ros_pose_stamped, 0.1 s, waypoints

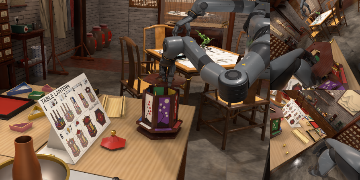R 481 -432 401, -1 -1 -100, 94 34 -1, 41, tips 17 18 123, 26 75 125, 6 75 124, -13 41 67. L 472 109 278, 0 0 -100, -35 94 0, 45, tips 16 -15 123, 26 -77 125, 6 -77 125, -13 -42 57. Base. Camera 287 1460 712, 23 -91 -33, -97 -26 3
right_pose: {position: {x: 0.4814, y: -0.4322, z: 0.4005}, orientation: {x: -0.573, y: -0.820, z: 0.006, w: 0.003}}
right_gripper: {position: 0.0408}
right_thumb: {thumb_x: 0.0167, thumb_y: 0.0180, thumb_z: 0.1232}
right_index: {index_x: 0.0261, index_y: 0.0753, index_z: 0.1249}
right_middle: {middle_x: 0.0056, middle_y: 0.0753, middle_z: 0.1243}
right_ring: {ring_x: -0.0131, ring_y: 0.0406, ring_z: 0.0668}
left_pose: {position: {x: 0.4721, y: 0.1086, z: 0.2778}, orientation: {x: -0.178, y: 0.984, z: -0.002, w: 0.001}}
left_gripper: {position: 0.0453}
left_thumb: {thumb_x: 0.0165, thumb_y: -0.0151, thumb_z: 0.1234}
left_index: {index_x: 0.0263, index_y: -0.0769, index_z: 0.1247}
left_middle: {middle_x: 0.0056, middle_y: -0.0769, middle_z: 0.1247}
left_ring: {ring_x: -0.0135, ring_y: -0.0421, ring_z: 0.0571}
base: {forward: 0.0000, left: 0.0000, turn_left: 0.000}

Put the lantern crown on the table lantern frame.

right_pose: {position: {x: 0.4809, y: -0.4316, z: 0.4010}, orientation: {x: -0.573, y: -0.820, z: 0.006, w: 0.002}}
right_thumb: {thumb_x: 0.0166, thumb_y: 0.0180, thumb_z: 0.1233}
right_index: {index_x: 0.0257, index_y: 0.0745, index_z: 0.1244}
right_middle: {middle_x: 0.0056, middle_y: 0.0748, middle_z: 0.1243}
right_ring: {ring_x: -0.0133, ring_y: 0.0407, ring_z: 0.0660}
left_pose: {position: {x: 0.4815, y: 0.1309, z: 0.2702}, orientation: {x: -0.183, y: 0.983, z: -0.007, w: 0.004}}
left_gripper: {position: 0.0310}
left_thumb: {thumb_x: 0.0206, thumb_y: -0.0550, thumb_z: 0.1106}
left_index: {index_x: 0.0243, index_y: -0.0572, index_z: 0.1205}
left_middle: {middle_x: 0.0056, middle_y: -0.0530, middle_z: 0.1164}
left_ring: {ring_x: -0.0133, ring_y: -0.0417, ring_z: 0.0574}
base: {forward: -0.0006, left: 0.0000, turn_left: 0.000}
